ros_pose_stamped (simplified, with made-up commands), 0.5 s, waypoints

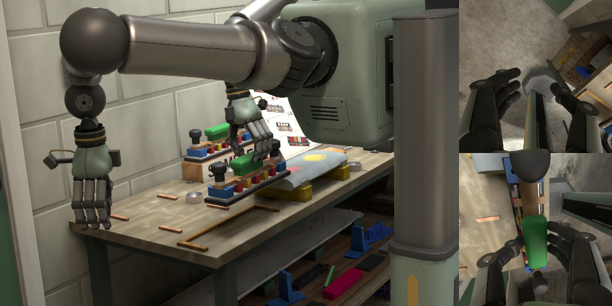R 397 -92 162, -18 2 -98, -98 0 18, 34, tips 0 -26 144, 23 26 146, 0 26 147, -23 26 147. L 414 397 157, 0 -2 -100, 50 -87 2, 50, tips 0 34 145, 23 -33 147, 0 -34 147, -23 -33 147. Base. Camera -568 1221 585, 60 -76 -25, -79 -60 -6
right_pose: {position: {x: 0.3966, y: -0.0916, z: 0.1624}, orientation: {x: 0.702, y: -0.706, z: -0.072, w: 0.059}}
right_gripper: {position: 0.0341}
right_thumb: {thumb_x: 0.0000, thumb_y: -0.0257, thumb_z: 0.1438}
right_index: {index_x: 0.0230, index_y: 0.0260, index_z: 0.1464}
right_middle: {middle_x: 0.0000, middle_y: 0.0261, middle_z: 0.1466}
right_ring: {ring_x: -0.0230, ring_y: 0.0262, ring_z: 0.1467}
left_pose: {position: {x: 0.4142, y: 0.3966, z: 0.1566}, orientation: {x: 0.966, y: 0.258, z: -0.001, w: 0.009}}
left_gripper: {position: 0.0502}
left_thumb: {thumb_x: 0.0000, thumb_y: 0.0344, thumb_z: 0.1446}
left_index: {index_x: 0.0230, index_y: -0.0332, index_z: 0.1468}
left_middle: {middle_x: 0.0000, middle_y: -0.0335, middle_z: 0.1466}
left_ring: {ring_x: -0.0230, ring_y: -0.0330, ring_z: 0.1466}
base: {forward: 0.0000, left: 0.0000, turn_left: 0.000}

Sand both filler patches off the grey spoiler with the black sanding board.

right_pose: {position: {x: 0.4020, y: -0.2126, z: 0.1723}, orientation: {x: 0.701, y: -0.707, z: -0.073, w: 0.058}}
right_gripper: {position: 0.0192}
right_thumb: {thumb_x: 0.0000, thumb_y: 0.0065, thumb_z: 0.1287}
right_index: {index_x: 0.0230, index_y: 0.0082, index_z: 0.1414}
right_middle: {middle_x: 0.0000, middle_y: 0.0082, middle_z: 0.1414}
right_ring: {ring_x: -0.0230, ring_y: 0.0083, ring_z: 0.1412}
left_pose: {position: {x: 0.4135, y: 0.3962, z: 0.1567}, orientation: {x: 0.966, y: 0.258, z: -0.001, w: 0.009}}
left_gripper: {position: 0.0504}
left_thumb: {thumb_x: 0.0000, thumb_y: 0.0340, thumb_z: 0.1446}
left_index: {index_x: 0.0230, index_y: -0.0337, index_z: 0.1467}
left_middle: {middle_x: 0.0000, middle_y: -0.0332, middle_z: 0.1466}
left_ring: {ring_x: -0.0230, ring_y: -0.0333, ring_z: 0.1465}
base: {forward: 0.0000, left: -0.0001, turn_left: 0.000}
